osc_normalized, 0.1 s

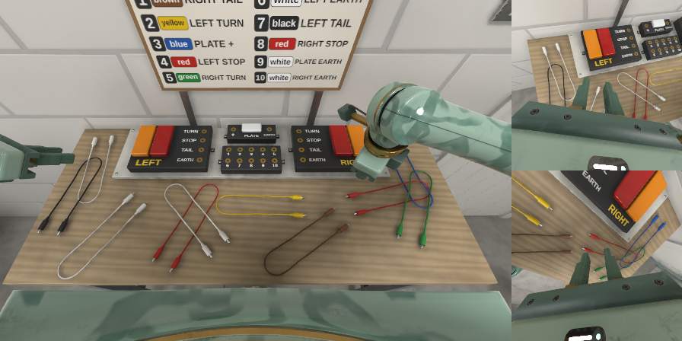R 392 -248 170, 18 -18 -97, 77 -59 25, 26. L 389 403 222, 56 -25 -79, -42 -91 -1, 26. Base. Head 0 57. Camera 107 0 605, 54 0 -84, 0 -100 0

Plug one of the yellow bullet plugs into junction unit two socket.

[-0.002, 0.063, -0.018, -0.085, 0.059, 0.049, 0.52, 0.000, 0.000, 0.000, 0.000, 0.000, 0.000, 0.53, 0.000, 0.000, 0.000, 0.000, 0.000]
